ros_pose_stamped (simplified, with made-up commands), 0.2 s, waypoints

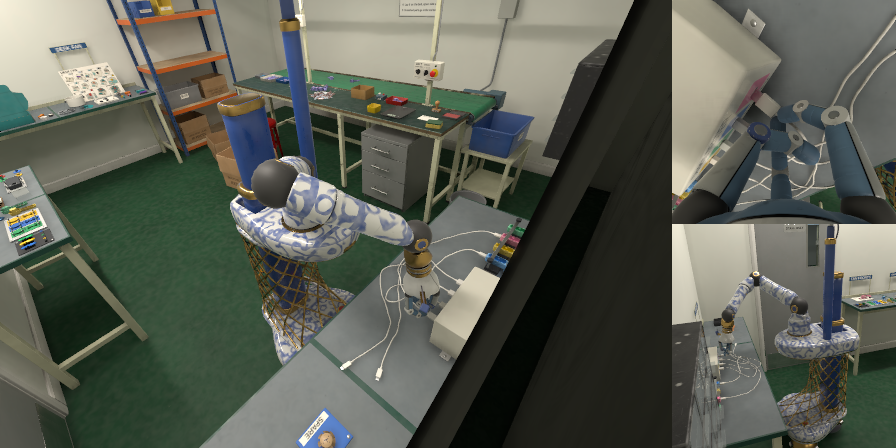R 534 -15 51, 20 3 -98, -97 -11 -20, 14, tips 0 29 103, 8 -4 135, -6 -5 136. Base. Camera 724 -497 759, -56 54 -63, 73 68 -7
pose: {position: {x: 0.5343, y: -0.0146, z: 0.0507}, orientation: {x: -0.742, y: 0.662, z: -0.065, w: 0.077}}
gripper: {position: 0.0138}
thumb: {thumb_x: 0.0000, thumb_y: 0.0287, thumb_z: 0.1026}
index: {index_x: 0.0078, index_y: -0.0036, index_z: 0.1353}
middle: {middle_x: -0.0057, middle_y: -0.0046, middle_z: 0.1355}
base: {forward: 0.0000, left: 0.0000, turn_left: 0.000}

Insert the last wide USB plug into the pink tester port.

pose: {position: {x: 0.5398, y: -0.0152, z: 0.0516}, orientation: {x: -0.742, y: 0.662, z: -0.069, w: 0.079}}
gripper: {position: 0.0134}
thumb: {thumb_x: 0.0000, thumb_y: 0.0284, thumb_z: 0.1019}
index: {index_x: -0.0049, index_y: -0.0060, index_z: 0.1268}
middle: {middle_x: 0.0057, middle_y: -0.0052, middle_z: 0.1289}
base: {forward: 0.0001, left: 0.0000, turn_left: 0.000}
